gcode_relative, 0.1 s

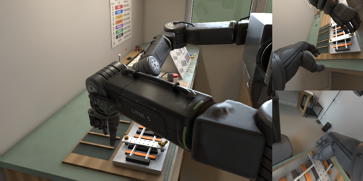R 345 128 100, -11 -7 -99, -53 84 0, 22, tips 12 22 105, 18 57 105, 3 57 105, -11 58 102, -23 59 92. L 453 302 173, 0 0 -100, -58 82 0, 36, tips 12 -15 105, 20 -63 105, 6 -64 105, -9 -34 55, -18 -33 50. Base. Camera 248 750 514, 27 -87 -41, -96 -30 0

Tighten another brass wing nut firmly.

T1 G91 G1 X0.0 Y-0.3 Z-2.8 A0.0 B0.0 C0.0 S22.2
T2 G91 G1 X0.0 Y0.0 Z0.0 A0.0 B0.0 C0.0 S36.4
